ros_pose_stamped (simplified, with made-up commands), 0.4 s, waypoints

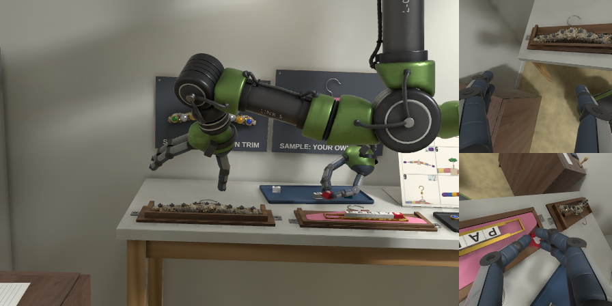R 384 -90 76, 12 77 -63, 74 35 57, 9, tips 0 -15 146, 12 8 145, -12 13 147. L 415 338 169, 65 -2 -76, -45 -82 -36, 126, tips 0 75 145, 12 -74 147, -12 -74 147. Base. Camera -402 922 422, 75 -63 -20, -64 -77 4
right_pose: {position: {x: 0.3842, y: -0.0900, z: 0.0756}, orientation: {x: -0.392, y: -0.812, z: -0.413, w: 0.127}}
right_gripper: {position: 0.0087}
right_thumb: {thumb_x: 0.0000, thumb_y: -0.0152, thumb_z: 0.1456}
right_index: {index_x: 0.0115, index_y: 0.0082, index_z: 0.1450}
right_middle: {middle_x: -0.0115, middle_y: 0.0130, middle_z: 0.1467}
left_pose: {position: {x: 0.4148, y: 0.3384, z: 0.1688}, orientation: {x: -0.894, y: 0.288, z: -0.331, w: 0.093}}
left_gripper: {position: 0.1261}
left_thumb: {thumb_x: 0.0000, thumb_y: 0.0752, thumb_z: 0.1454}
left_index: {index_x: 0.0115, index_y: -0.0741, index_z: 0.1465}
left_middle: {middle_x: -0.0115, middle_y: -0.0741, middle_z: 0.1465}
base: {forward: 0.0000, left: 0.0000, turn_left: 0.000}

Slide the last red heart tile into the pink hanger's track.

right_pose: {position: {x: 0.3587, y: -0.0735, z: 0.0612}, orientation: {x: -0.653, y: -0.628, z: -0.389, w: 0.167}}
right_gripper: {position: 0.0000}
right_thumb: {thumb_x: 0.0000, thumb_y: -0.0116, thumb_z: 0.1440}
right_index: {index_x: 0.0115, index_y: 0.0084, index_z: 0.1455}
right_middle: {middle_x: -0.0115, middle_y: 0.0059, middle_z: 0.1437}
base: {forward: 0.0001, left: 0.0000, turn_left: 0.000}
